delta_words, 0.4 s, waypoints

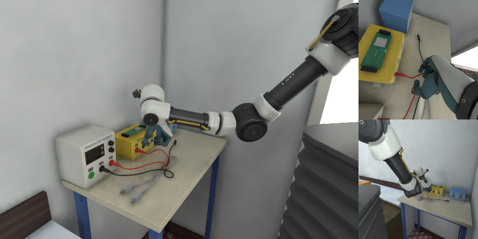R -91 370 734, -37 93 -3, 66 28 70, 12, tips 17 28 107, 18 66 108, 6 43 74, -10 40 66, -22 39 60. Camera 442, 1 33 94, 100 -4 0

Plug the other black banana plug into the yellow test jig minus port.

R right 83 down 17 away 149 tipaway 12 cw 16 tipright 11 close 1t500500500i500500500m500500500r500500499l500501500
